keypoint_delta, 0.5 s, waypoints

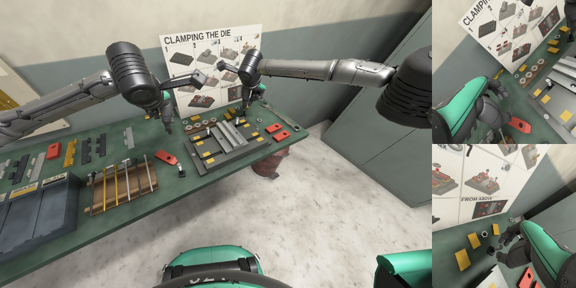R 136 362 530, 0 100 -1, 49 1 87, 18, tips 15 31 125, 24 63 126, 6 65 126, -10 40 66, -22 39 60. L -136 294 324, -1 100 -1, 24 0 -97, 31, tips 15 -24 124, 24 -69 125, 6 -70 125, -10 -41 66, -21 -39 59. Base. Camera 427, 1 76 65, 100 -1 0

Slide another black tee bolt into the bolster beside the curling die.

R497526502509500515492499484t500508500i500489500m500489500r500500500l500500500 L500500500501500496499500504t500500500i500500500m500500500r500500500l500500500 B500500500
